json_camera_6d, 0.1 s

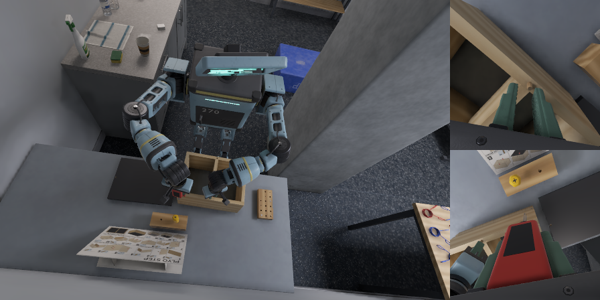R -201 175 924, -16 47 87, -96 -29 -2, 42. L -63 235 1104, -14 49 86, -91 27 -31, 20. Base. Camera 2058, 15 -47 -87
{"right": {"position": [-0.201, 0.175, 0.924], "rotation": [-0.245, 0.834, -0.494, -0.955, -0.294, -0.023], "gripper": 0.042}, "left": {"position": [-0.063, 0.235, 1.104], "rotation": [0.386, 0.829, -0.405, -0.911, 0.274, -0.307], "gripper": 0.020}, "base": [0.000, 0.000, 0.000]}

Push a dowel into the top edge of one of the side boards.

{"right": {"position": [-0.201, 0.174, 0.924], "rotation": [-0.245, 0.834, -0.494, -0.955, -0.294, -0.024], "gripper": 0.032}, "left": {"position": [-0.055, 0.233, 1.106], "rotation": [0.386, 0.829, -0.405, -0.911, 0.274, -0.308], "gripper": 0.020}, "base": [0.000, 0.000, 0.000]}
